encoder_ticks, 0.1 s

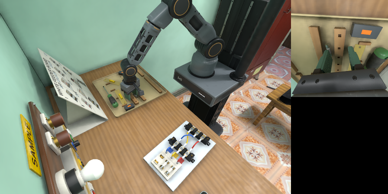R joints 16 39 107 0 34 -117, 483 -125 833, 0 0 -100, 98 20 -1, 45. Torso joints 498. Base. Camera 796 447 1484, -41 -56 -72, -81 58 0
2234,2494,3270,2044,2431,711,45,498,0,0,2048

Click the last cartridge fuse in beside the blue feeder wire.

2234,2471,3273,2045,2450,711,45,498,0,0,2048
